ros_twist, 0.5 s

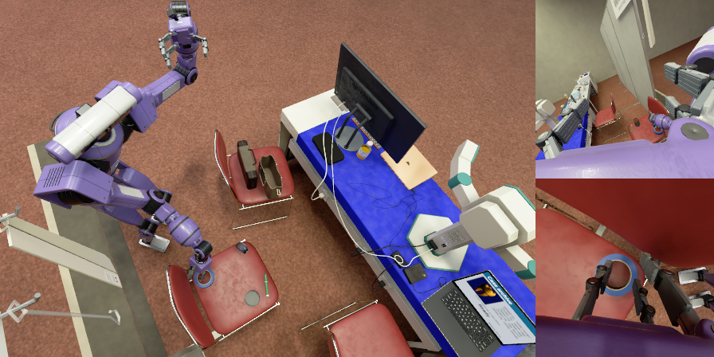R 483 -284 550, -9 -38 -92, -90 43 -9, 45. L 325 313 1455, 46 -88 -7, -88 -45 -12, 128. Camera 771 -458 2215, -4 46 -89, 96 26 9

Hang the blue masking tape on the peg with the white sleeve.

right_twist: {linear: {x: -0.029, y: 0.031, z: -0.019}, angular: {x: 0.11, y: 0.08, z: -0.02}}
right_gripper: {position: 0.045}
left_twist: {linear: {x: 0.000, y: 0.000, z: 0.000}, angular: {x: 0.00, y: 0.00, z: 0.00}}
left_gripper: {position: 0.128}
